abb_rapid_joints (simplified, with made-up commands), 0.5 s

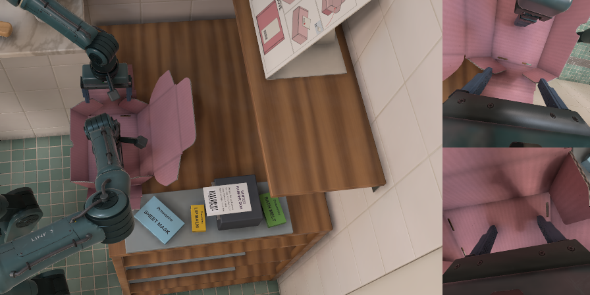R joints 86 -1 -120 79 82 -61 101, 450 41 776, 15 -4 -99, -27 -96 0, 85. L joints 93 39 -115 91 96 -67 -59, 483 193 849, -4 -5 -100, -95 32 2, 98. Torso joints 388. Base. Camera 316 -525 2156, 27 32 -91, 90 -43 11
T_ROB_R: MoveAbsJ [85.5,-1.2,-119.6,78.5,81.6,-61.4,101.0], v10, fine, tool0;
T_ROB_R: g_MoveTo 85.0;
T_ROB_L: MoveAbsJ [93.4,38.7,-114.6,91.2,96.2,-66.7,-58.8], v10, fine, tool0;
T_ROB_L: g_MoveTo 97.8;
Set_torso [388.2];
Set_base [0.0,0.0,0.0];

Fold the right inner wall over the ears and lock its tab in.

T_ROB_R: MoveAbsJ [84.5,-1.0,-120.2,78.3,81.1,-60.3,100.7], v20, fine, tool0;
T_ROB_R: g_MoveTo 85.2;
T_ROB_L: MoveAbsJ [92.9,38.4,-114.5,91.1,96.2,-66.2,-58.6], v20, fine, tool0;
T_ROB_L: g_MoveTo 89.2;
Set_torso [387.3];
Set_base [0.2,-0.1,0.0];
